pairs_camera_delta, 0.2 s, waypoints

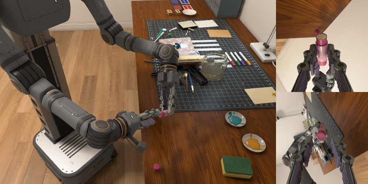R 53 91 791, 72 -13 68, -41 72 56, 38. L 113 66 851, -6 97 -23, 67 -14 -73, 20. Camera 755, 0 -73 -68

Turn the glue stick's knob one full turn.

R: position x=+9 y=-3 z=+9 rotation rx=+0.5 ry=-0.4 rz=+0.4 | L: position x=+0 y=+0 z=+0 rotation rx=+0.0 ry=+0.1 rz=+0.0 grip=-20
